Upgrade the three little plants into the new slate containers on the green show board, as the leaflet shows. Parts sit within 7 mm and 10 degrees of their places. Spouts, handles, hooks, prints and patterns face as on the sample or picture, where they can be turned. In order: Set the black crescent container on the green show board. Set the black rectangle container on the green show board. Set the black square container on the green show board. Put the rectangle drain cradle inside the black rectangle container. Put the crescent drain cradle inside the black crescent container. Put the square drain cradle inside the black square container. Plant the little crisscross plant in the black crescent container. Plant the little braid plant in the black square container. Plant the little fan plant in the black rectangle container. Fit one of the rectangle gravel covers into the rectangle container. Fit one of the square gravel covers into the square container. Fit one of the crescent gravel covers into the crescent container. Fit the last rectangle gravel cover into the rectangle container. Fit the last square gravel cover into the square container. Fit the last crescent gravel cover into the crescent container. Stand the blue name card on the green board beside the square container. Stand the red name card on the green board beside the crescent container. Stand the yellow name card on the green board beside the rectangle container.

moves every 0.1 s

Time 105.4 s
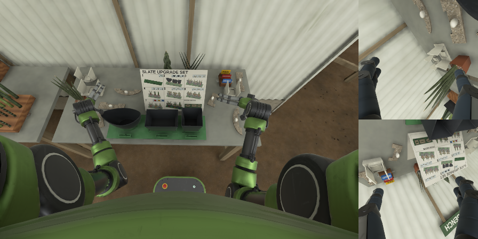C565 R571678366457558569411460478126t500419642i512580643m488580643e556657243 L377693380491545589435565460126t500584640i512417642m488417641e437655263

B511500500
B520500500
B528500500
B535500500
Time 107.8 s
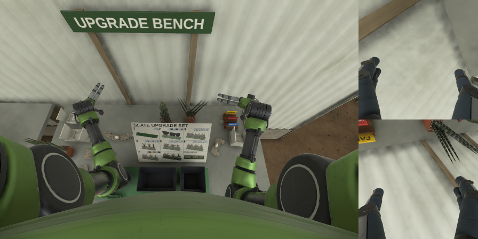C565 R571678366457558569411460478126t500419642i512580643m488580643e555657243 L377692380491545589435565460126t500584640i512417642m488417641e437655263

hold
hold
L498501498498501501500
L494502494496503502500
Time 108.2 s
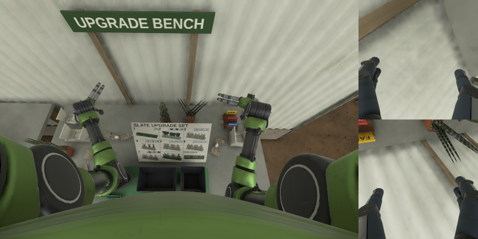C565 R571678366457559569411460478126t500419642i512580643m488580643e556657243 L376693379491546588434564460126t500584640i512417642m488417641e437655262

L488504488492506504500
L481507483488509505500
L472511476482513508500
L465514471477516510500
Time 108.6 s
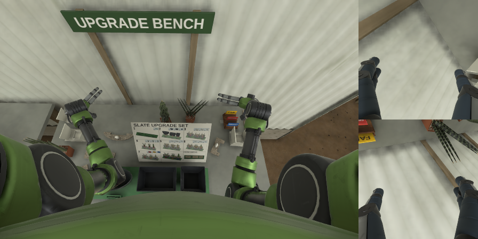C565 R571678366457558569411460478126t500419642i512580643m488580643e555657243 L369696374497559581426553459126t500584640i512417642m488417641e434654265

L460516468473519511500
L458517466471521511500
L458517464471521511500
L458517463471522511500
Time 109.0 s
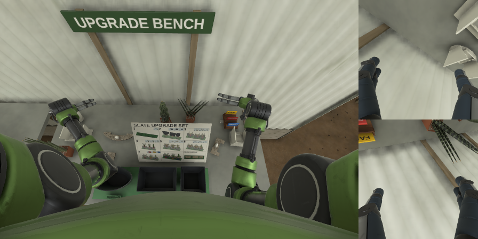C565 R571678366457558569411460478126t500419642i512580643m488580643e556657243 L356703362505582557411529465126t500584640i512417642m488417641e427652270

L459517462471522510500
L460517463471522510500
L461519463471523510500
L463521464471523510500
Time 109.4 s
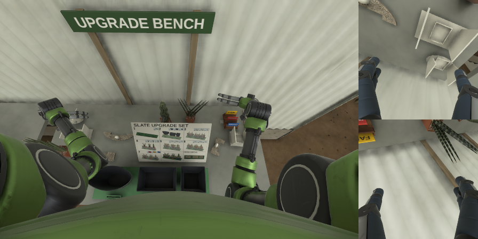C565 R571678366457558569411460478126t500419642i512580643m488580643e556657243 L343709351506595529402512481126t500584640i512417642m488417641e418648276

L467523466474521509500
L473524470478518507500
L483522480486511505500
L492517490493506503500
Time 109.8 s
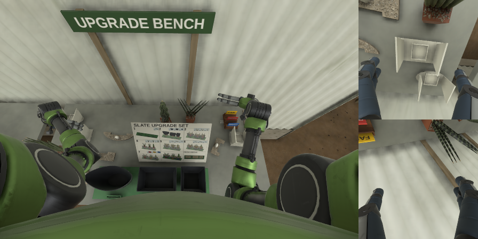C565 R572678366457558569411460478126t500419642i512580643m488580643e556657243 L333717340501600502400501502126t500584640i512417642m488417641e412644280

L499510496
hold
hold
hold
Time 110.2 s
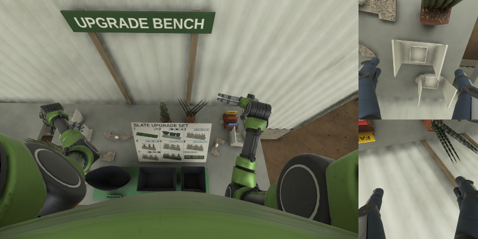C565 R571678366457558569411460478126t500419642i512580643m488580643e556657243 L333720339500600500400500504126t500584640i512417642m488417641e411643281

hold
L500502499
L500506499
L500512498
L501516498
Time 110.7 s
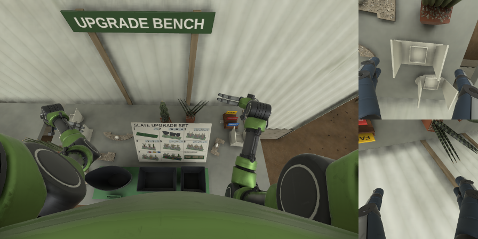C565 R571678366457558569411460478126t500419642i512580643m488580643e556657243 L332722339500600500400500503126t500584640i512417642m488417641e411643281

L501518498
L501516499
L501514499
L501511499
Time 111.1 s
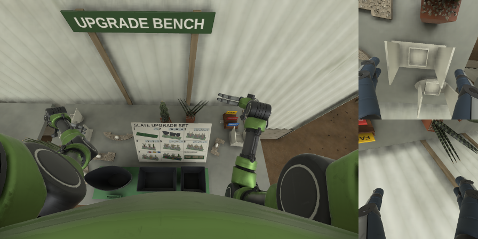C565 R572678366457558569411460478126t500419642i512580643m488580643e556657243 L332728339500600500400500503126t500584640i512417642m488417641e409642283

L501509499
L501506499
hold
hold
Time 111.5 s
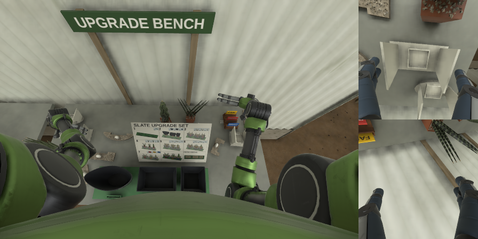C565 R572678366457558569411460478126t500419642i512580643m488580643e556657243 L333731339500600500400500504126t500584640i512417642m488417641e408641284

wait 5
L501498498
hold
hold
L501499499
hold
Lt500496502i500506503m500504502
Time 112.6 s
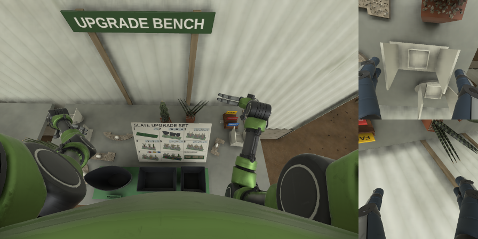C565 R572678366457558569411460478126t500419642i512580643m488580643e556657243 L333731339500600500400500503126t500584640i512417642m488417641e408641283

Lt500495503m500505503
Li500506503m500505503
Lt500497502i500505502m500504502
Lt500496502i500504502m500504502
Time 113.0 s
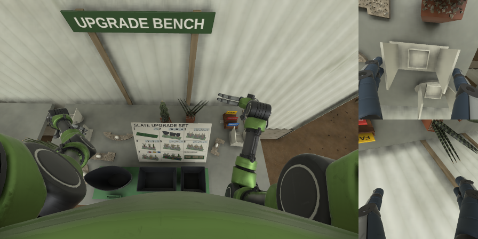C565 R572678366457558569411460478126t500419642i512580643m488580643e556657243 L333731339500600500400500504126t500579643i512423645m488422644e408641283

Lt500496502m500504502
Lt500496502i500507501
Lt500497501i500507501m500503501
Lt500496501i500501501m500507501
Lt500499501
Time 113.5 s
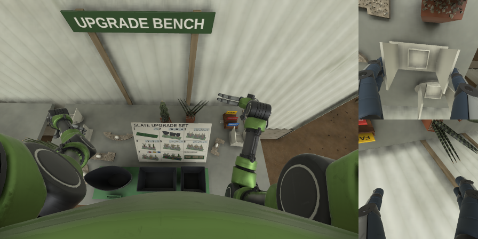C565 R572678366457558569411460478126t500419642i512580643m488580643e556657243 L333731339500600500400500503126t500575645i512428646m488428646e408641283

Lt500498501i500503501m500501500
L501498499500499499500t500494502i500506501m500502501
Lt500489503i500508501m500504502
Lt500488504i500508502m500507503
Li500509502m500508503
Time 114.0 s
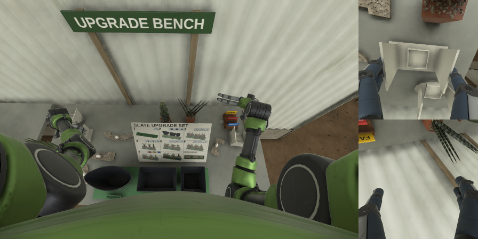C565 R572678366457558569411460478126t500419642i512580643m488580643e556657243 L333731339500600500400500503126t500573646i512429646m488428646e408641284

L501495499t500491503i500509503m500509503
L501491498
L503482498
L508473498499499500500
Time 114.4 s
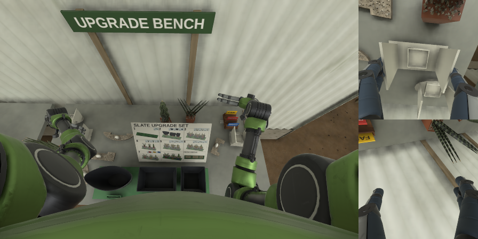C565 R572678366457559569411460478126t500419642i512580643m488580643e556657243 L333729338500600500400500503126t500573646i512429646m488429647e409642282

L518462498498498500500
L529453498498498500500
L539446497498498500500
L545442497
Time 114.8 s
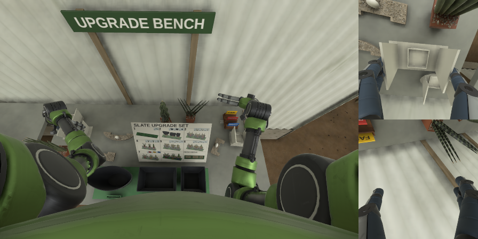C565 R572678366457559569411460478126t500419642i512580643m488580643e556657243 L339717338500600498400500501126t500573646i512429646m488429647e418647277

L549441497
L551441497
L552442498
L551443499
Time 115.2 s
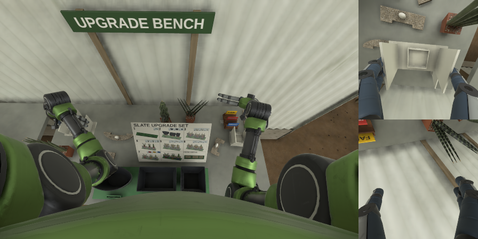C565 R571678366457558569411460478126t500419642i512580643m488580643e556657243 L357695337500600498400500500126t500573646i512429646m488429647e427652271

L546449499500501499500
L539457499
L528469498
L518480499500501499500
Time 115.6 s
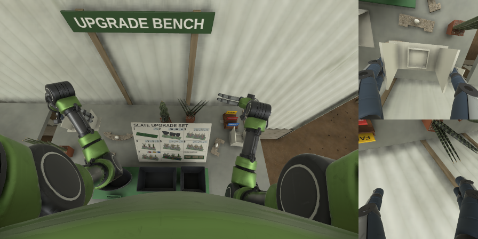C565 R571678366457558569411460478126t500419642i512580643m488580643e555657243 L371680337500600498400500501126t500573646i512429646m488429647e432653270

L509490499
L504495499
hold
Li500510503m500508503
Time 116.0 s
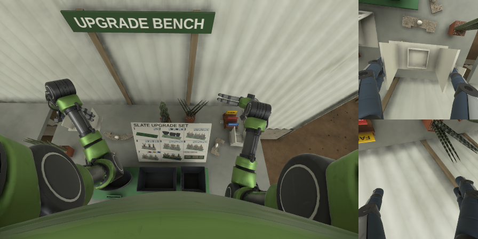C565 R571678366457558569411460478126t500419642i512580643m488580643e556657243 L373677337501600498400501501126t500573646i512429646m488429647e432653269

hold
hold
B498498500
B493494500
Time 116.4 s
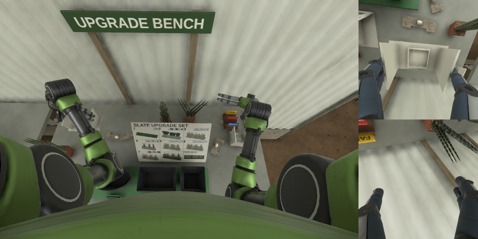C565 R572678366457559569411460478126t500419642i512580643m488580643e556657243 L373678337501600498400501501126t500573645i512429647m488429647e433653269

B485487500
B476480500
B469473500
B462468500
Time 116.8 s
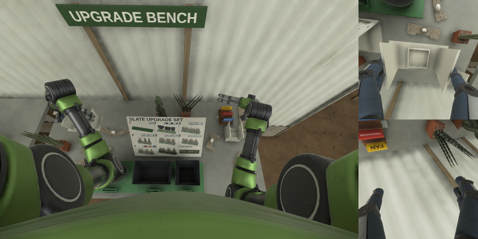C565 R572678365457559569411460478126t500419642i512580643m488580643e555657243 L374678336501600498400501501126t500573645i512430647m488429647e432653270

B457463500
B453460501
B451457501
R500500500 Lt500491503m500507502 B449456500
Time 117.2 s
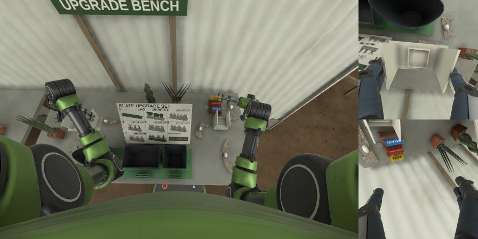C565 R571678366457558569411460478126t500419642i512580643m488580643e553657246 L373677337501600498400501501126t500573645i512430647m488429647e430653272

B448456500
B448456500
B451458500
B454461500
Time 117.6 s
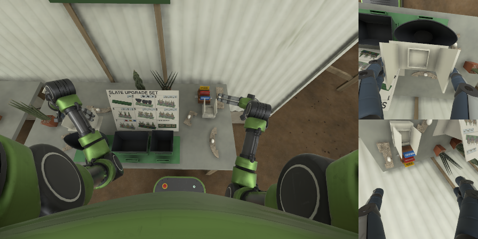C565 R571678367457558569411460478126t500419642i512580643m488580643e553657246 L373677338501600498400501501126t500574645i512430647m488429647e430653273

B459465501
B465469501
B472475500
B479482500
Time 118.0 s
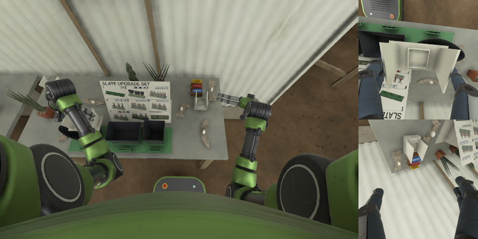C565 R571678367457558569411460478126t500419642i512580643m488580643e554657246 L372677338501600498400501501126t500574645i512430647m488429647e430653272

B487489500
B494495500
hold
hold
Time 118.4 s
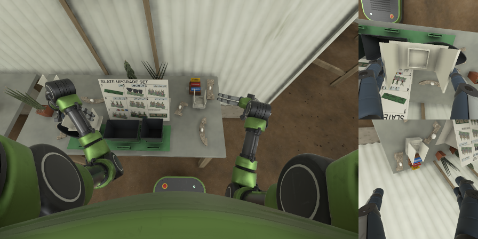C565 R571678367457558569411460478126t500419642i512580643m488580643e555657244 L373677338501600498400501501126t500574645i512430647m488429647e432653270

hold
hold
hold
hold
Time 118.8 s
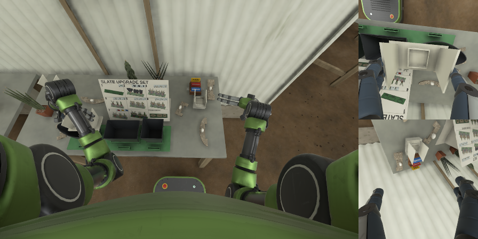C565 R571678366457558569411460478126t500419642i512580643m488580643e556657243 L373677337501600498400501501126t500574645i512430647m488429647e432653269

hold
hold
hold
L503500500
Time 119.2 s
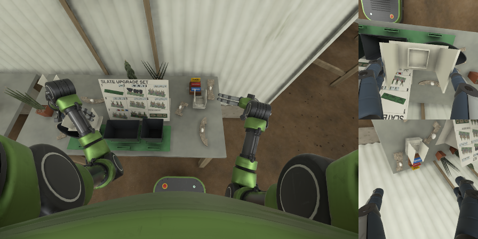C565 R571678366457558569411460478126t500419642i512580643m488580643e556657243 L373677337501600498400501501126t500574645i512430647m488429647e432653270

L508500500
L516501500i500511503m500506502
L524503502501501501500
L536506504502502501500
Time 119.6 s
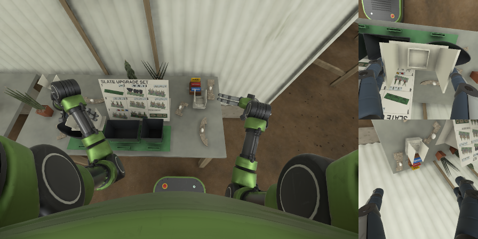C565 R571678366457558569411460478126t500419642i512580643m488580643e556657243 L378678338500600498400500502126t500574645i512430647m488429647e434654268

L547509506502502501500
L557513507503502501500
L562518506503502501500
L561527503
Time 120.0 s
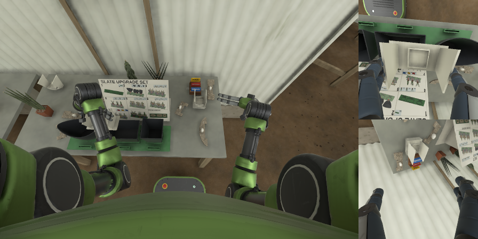C565 R571678366457559569411460478126t500419642i512580643m488580643e556657243 L394683340499600501400499504126t500574645i512430647m488429647e441655262

L556536500501500500500
L544547495499498499500
L532554492498497498500
L519554493
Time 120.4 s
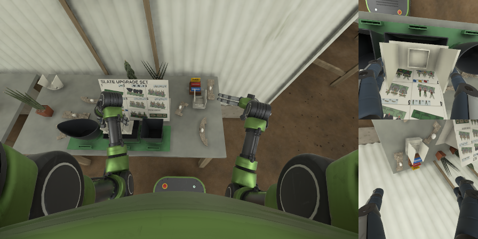C565 R571678366457558569411460478126t500419642i512580643m488580643e555657243 L412700340499600500400499502126t500574645i512430647m488429647e444656255

L509548495
L503535498
L500523498
L500511499
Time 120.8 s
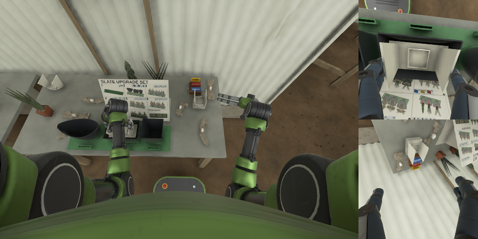C565 R571678366457558569411460478126t500419642i512580643m488580643e556657243 L413712339500600500400500502126t500574645i512430647m488429647e445656253

hold
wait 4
L499499499
L499499500
hold
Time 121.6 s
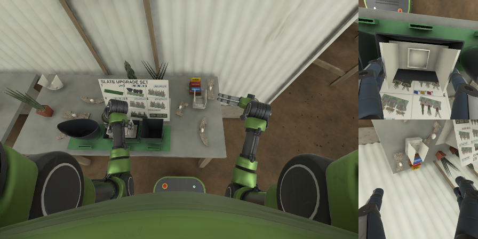C565 R571678366457558569411460478126t500419642i512580643m488580643e555657243 L413712339500600500400500502126t500574645i512430647m488429647e445656253

hold
hold
L500502499
L500504498501500500500
L500508498
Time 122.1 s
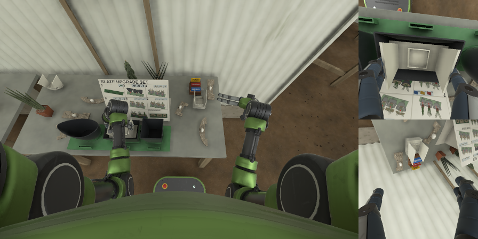C565 R571678366457558569411460478126t500419642i512580643m488580643e555657243 L413713339500600500400500502126t500574645i512430647m488429647e445656253

L500512498502500500500
L500517498
L500520499502499501500
L500522499i500512503m500505501
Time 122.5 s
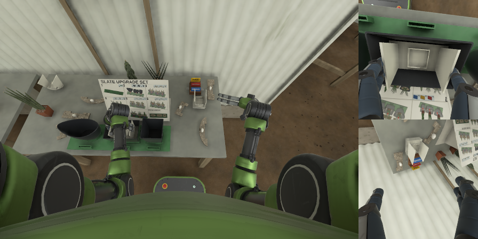C565 R571678366457558569411460478126t500419642i512580643m488580643e555657243 L413718339500600502400500502126t500574645i512430647m488429647e445657252

L500521499
L500518499500500500500
L500515499
L499512499
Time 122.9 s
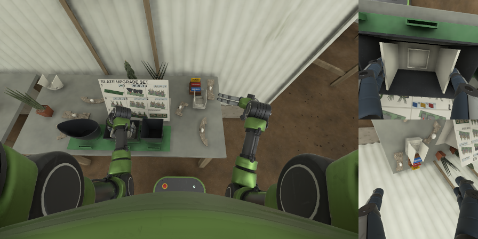C565 R571678366457558569411460478126t500419642i512580643m488580643e555657243 L413725339499600502400499501126t500574645i512430647m488429647e445656253

L499510499
L500507499
L500505499
hold
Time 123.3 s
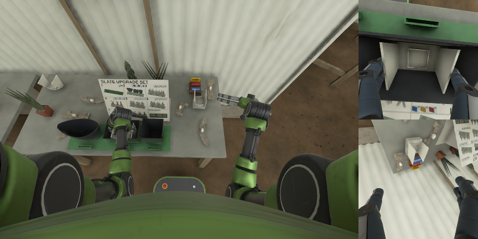C565 R571678366457558569411460478126t500419642i512580643m488580643e555657243 L413728339499600502400499501126t500574645i512430647m488429647e445656254

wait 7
Lt500496502i500506502m500502501
L500499499t500499500i500500501m500500501
L500496498t500501500i500498500m500498500
L500492498t500502499i500498500m500497500
L500482499t500504499i500497500m500497499
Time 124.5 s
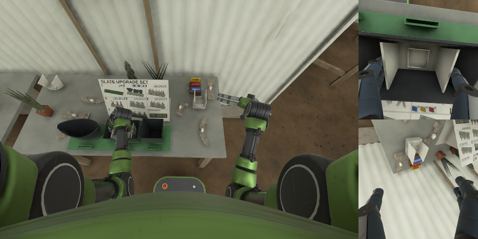C565 R571678366457558569411460478126t500419642i512580643m488580643e555657243 L413728339499600502400499501126t500576645i512427646m488427647e445656253

L498471501500501500500t500504498i500495498m500496498
L492458508500503502500t500502499
L482449515500506504500
L466449520500508505500
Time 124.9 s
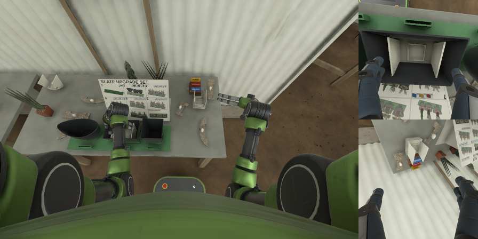C565 R571678366457558569411460478126t500419642i512580643m488580643e555657243 L411718340498600502400498503126t500579643i512423645m488423645e445656254

L451455519499508503500
L443470511499506501500
L444483503499503499500
L457493498
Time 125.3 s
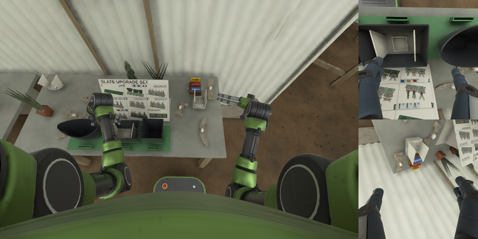C565 R571678366457558569411460478126t500419642i512580643m488580643e555657243 L393704346496600501401496512126t500579643i512422645m488423645e441655261

R500499498 L471496497500500499500
L486498497
hold
hold
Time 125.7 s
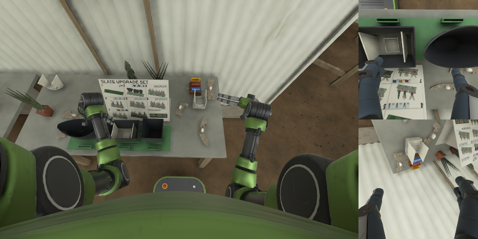C565 R571678366457558569411460478126t500419642i512580643m488580643e556657243 L386703345497600501401497512126t500579643i512422645m488423645e439655264

hold
hold
hold
B503503500
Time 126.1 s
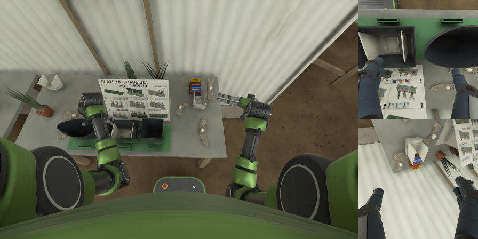C565 R571678366457558569411460478126t500419642i512580643m488580643e556657243 L386703345497600501401497512126t500579643i512422645m488423645e439655263

B507509500
L499500500 B513516500
B518522500
B524527500
